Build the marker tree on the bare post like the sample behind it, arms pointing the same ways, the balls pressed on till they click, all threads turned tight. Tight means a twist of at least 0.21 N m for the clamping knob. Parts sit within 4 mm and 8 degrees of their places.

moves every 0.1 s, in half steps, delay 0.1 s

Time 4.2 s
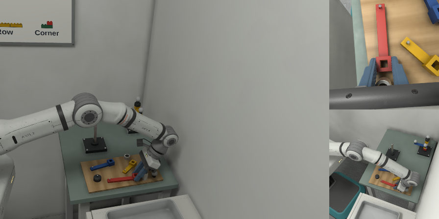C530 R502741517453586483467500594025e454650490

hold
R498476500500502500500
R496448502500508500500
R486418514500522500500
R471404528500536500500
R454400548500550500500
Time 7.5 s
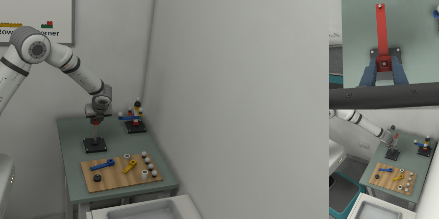C530 R449712569482587546593500537025e410600492

R500564498
R500568498500500500500
R500566498
R500556498
R500546498
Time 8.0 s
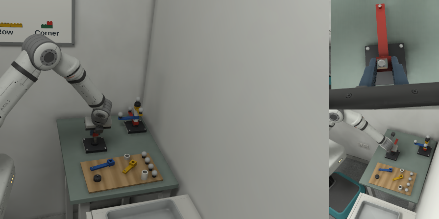C530 R449728569481587547593500537025e417607498

R500534498
R500524498
R500512498
hold
hold
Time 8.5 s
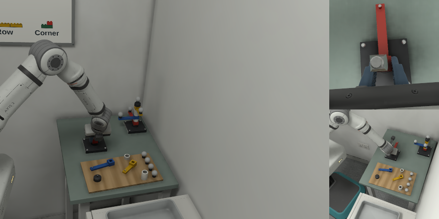C530 R449736569482586547593500537025e420612501

R500500498500500500512
hold
hold
hold
hold
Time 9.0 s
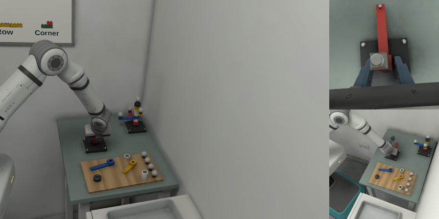C530 R449736568482586547593500537037e420612501

hold
R505480489
R509458479
R513444472
R514446472500498500503
R529460476
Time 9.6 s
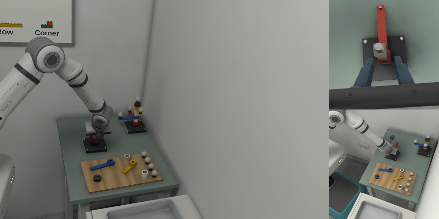C530 R451730565482586547593500537037e418607497

R550476477
R578494476498496500500
R599504471498494500500
R609510468500494500500
R605512468502494500500
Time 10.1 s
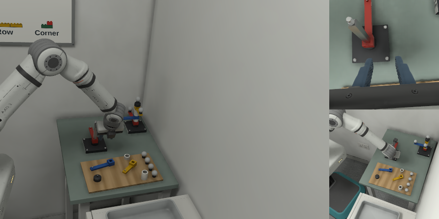C530 R466724558480587546592500540040e424609491

R589514472500494500500
R572514477500496500500
R550512483
R533508490
R516504496
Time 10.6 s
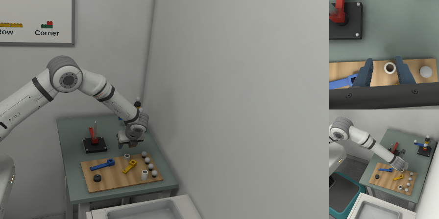C530 R487728551478586545590500543040e437619489

R504502499
hold
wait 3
R500498502
hold
hold
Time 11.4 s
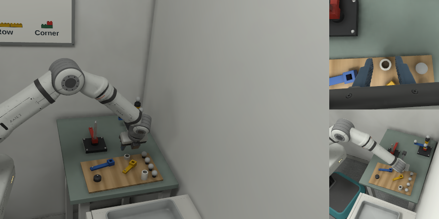C530 R489728551478587545590500543040e438620488

hold
R500520498
R500540498500498500500
R502550498
R502546500
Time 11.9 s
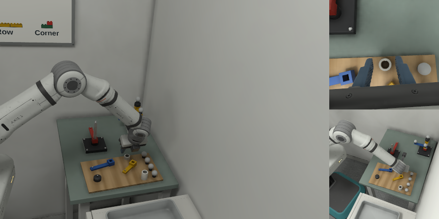C530 R489733551478587545590500544040e439623489

R500536500
R498526500
R500512500
hold
R500500500
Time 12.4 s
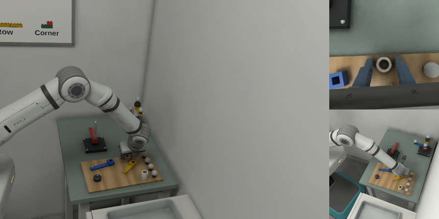C530 R490740551478587545590500544040e442628491

hold
hold
hold
R500498500500500500460
hold
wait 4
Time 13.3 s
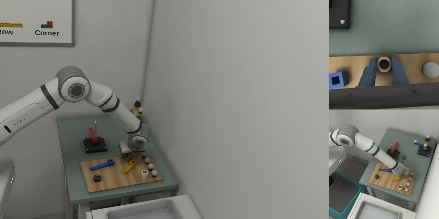C530 R490740551478587545590500544026e442628491

hold
hold
R498478500
R494452501500498500500
R481422507500490500500
R464408515500480500500
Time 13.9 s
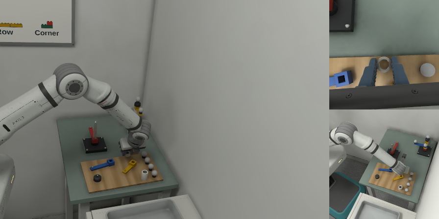C530 R489734551478587545589500545026e441625490

R443402526500472500500
R425404532500466500500
R412412538500464500500
R404422539500462502500
R402436539500464502500
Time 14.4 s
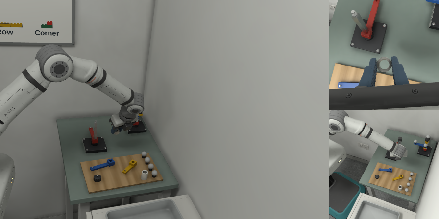C530 R471711559467587537574499567026e428611491

R408448538500470502500
R420468535500478500500
R433488529500484500500
R456506520500490502500
R475516511500494502500
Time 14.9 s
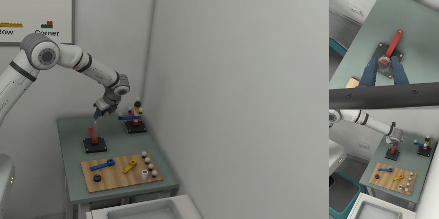C530 R450702567460587529558500582026e416605495

R490514503
hold
hold
hold
hold
R500500500
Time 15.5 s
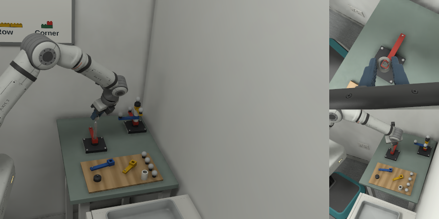C530 R449704568458586528556500583026e416605496

R500504500
R500512502
R500518502
R500522502
R500526500
R500528500
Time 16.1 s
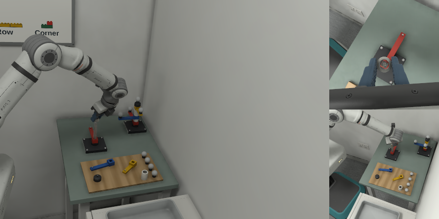C530 R449707569458586528556500583026e417607497

R500536500
R500548500
R500560500
R500564500
R500558500
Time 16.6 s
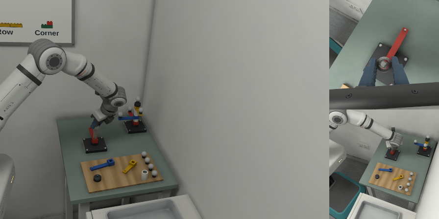C530 R449718569458586528556500583026e420611500

R500550498
R500538498
R500528500
R500518500
hold
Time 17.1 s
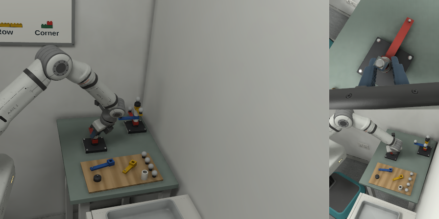C530 R449730569458586528556500583026e424617504

hold
hold
R498500500500500500512
hold
hold
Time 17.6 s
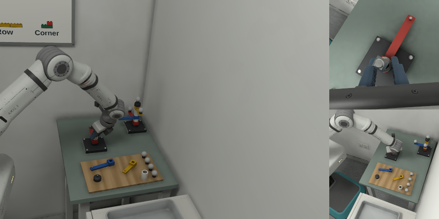C530 R449731569458586528556500583026e424618504

hold
hold
hold
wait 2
R511478493
R521456487
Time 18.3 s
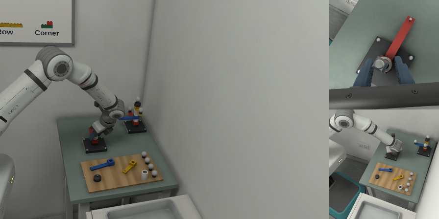C530 R449731568458586528556500583038e424618504

R526444483500498500500
R526448481500494500500
R528466470500480500500
R529486456500464500500
R530504448500446500500
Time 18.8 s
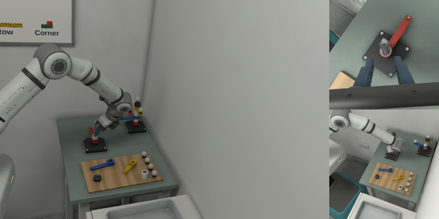C530 R455720562456587525548500588038e424614499

R531512446500434500500
R531516448498430500500
R531518448498430500500
R531518448500428500500
R533518447500430500500
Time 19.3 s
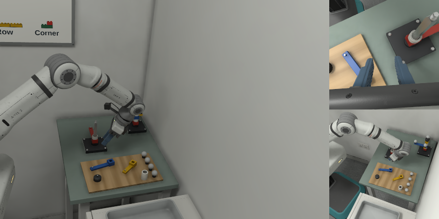C530 R464723549450587496492500600038e431622501

R534518449500434500500
R534518451498442500500
R529514460500456500500
R520512469500472500500
R510506483500486500500
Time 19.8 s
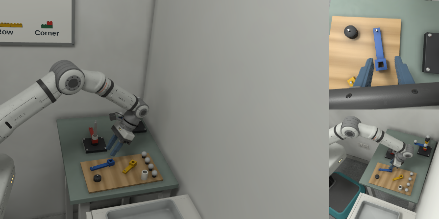C530 R472728537458587473445499584038e434628503

R503502494
hold
hold
R498520502
R498542502
R498552500
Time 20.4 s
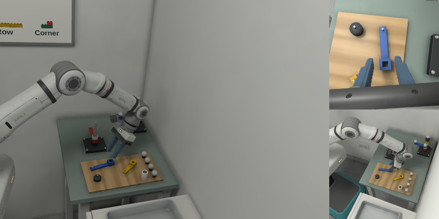C530 R473729535459587471442500581038e435629503

R500544500
R500534500
R500526500
R500514500
hold
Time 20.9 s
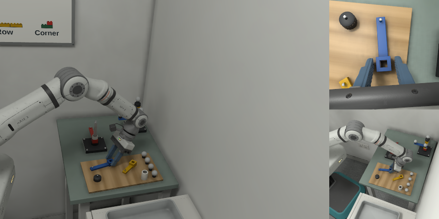C530 R473740536459586471442500581038e438635505

hold
R500500500500500498462
hold
hold
hold
